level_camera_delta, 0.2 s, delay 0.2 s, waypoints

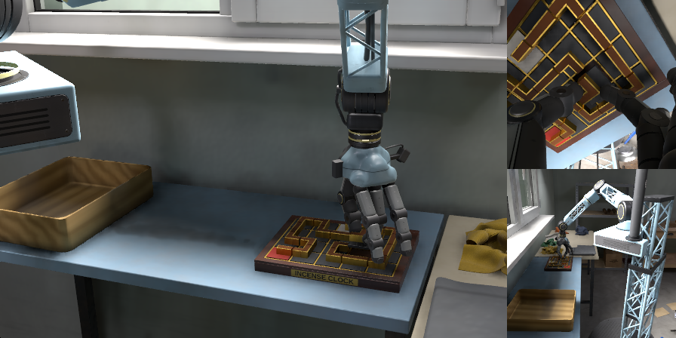R 192 548 1199, 0 100 3, 40 2 -92, 20, tips 0 -23 176, 30 101 173, 0 21 178, -30 100 173. Camera 624, -1 33 94, 100 3 0

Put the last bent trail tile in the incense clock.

R500522500500499500485t500504499i500502499m500493498r500500500
